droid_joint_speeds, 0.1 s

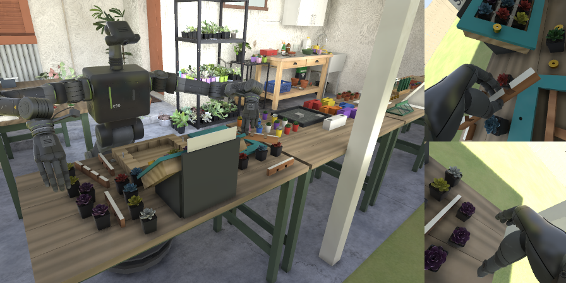R joints 105 69 -92 98 76 -64 32, 552 -382 164, 0 0 -100, 100 0 0, 96, tips 15 -12 123, 21 106 124, 4 106 125, -13 107 122, -28 104 102. L joints 73 61 -48 73 100 -76 -44, 561 400 142, 5 -4 -100, -65 76 -6, 9, tips 16 -36 124, 24 -60 125, 6 -60 125, -10 -42 56, -22 -42 51. Torso joints 229. Base. Camera 1403 -457 627, -72 56 -41, 60 80 3

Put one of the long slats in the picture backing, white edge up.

[0.00, 0.00, 0.00, -0.01, 0.00, 0.00, 0.00, 0.00, 0.000, 0.000, 0.000, 0.000, 0.000, 0.000, 0.000, 0.000, 0.000, 0.000, 0.000, 0.000, 0.000, 0.000, 0.000, -0.35, 0.40, 0.20, 0.41, 0.55, -0.25, -0.58, 1.00, 0.000, 0.000, 0.000, 0.000, 0.000, 0.000, 0.000, 0.000, 0.000, 0.000, 0.000, 0.000, 0.000, 0.000, 0.000, 0.000, 0.000, 0.000, 0.00]
